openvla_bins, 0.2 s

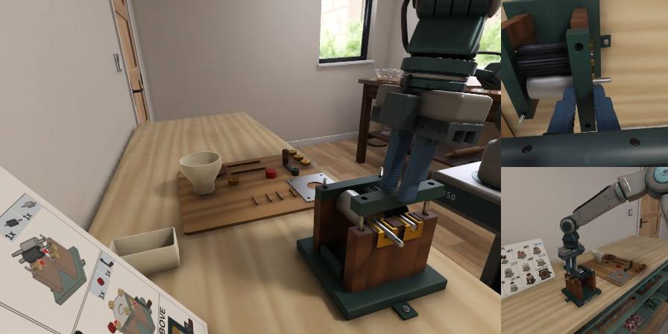R 190 25 347, -10 93 34, 28 36 -89, 19. Base. Camera 342, -6 -92 -39

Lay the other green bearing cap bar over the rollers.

128 132 131 128 128 128 21 128 128 128
